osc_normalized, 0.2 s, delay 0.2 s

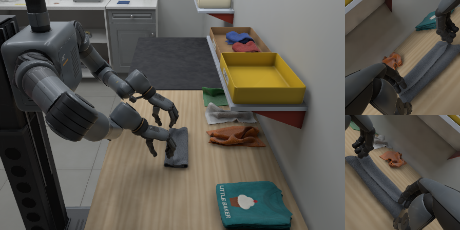R 450 -126 63, 10 0 -99, 98 16 10, 31, tips 16 23 124, 26 70 125, 6 71 125, -15 71 121. L 465 74 62, 9 0 -100, -97 23 -9, 31, tips 17 -23 124, 26 -71 124, 6 -71 124, -15 -71 121. Base. Camera 477 -1061 782, 1 86 -51, 100 -1 0

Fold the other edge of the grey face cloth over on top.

[-0.002, 0.000, 0.014, 0.000, 0.000, 0.000, 0.31, 0.000, 0.000, 0.000, 0.000, 0.000, 0.000, 0.000, 0.000, 0.000, 0.000, 0.000, 0.000, -0.002, 0.006, 0.013, -0.001, 0.004, -0.010, 0.32, 0.000, 0.000, 0.000, 0.000, 0.000, 0.000, 0.000, 0.000, 0.000, 0.000, 0.000, 0.000, 0.000, 0.000, 0.000]
